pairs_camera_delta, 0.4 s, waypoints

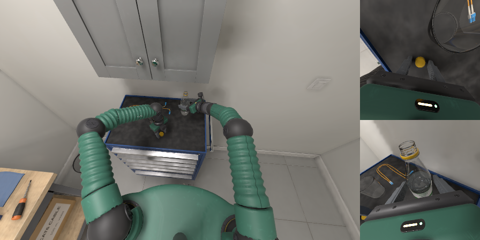R 34 -121 977, -59 -23 77, 73 -56 39, 82. L -129 93 939, 0 58 82, 68 -60 42, 50. Base. Camera 839, 0 -57 -82

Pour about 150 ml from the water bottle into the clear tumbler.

R: position x=+1 y=+0 z=+0 rotation rx=-0.1 ry=-0.2 rz=+0.6 grip=-7 | L: position x=+0 y=+0 z=+0 rotation rx=+0.4 ry=-0.1 rz=+0.0 grip=-7 | base forward=+1 left=+0 turn_left=+0.0
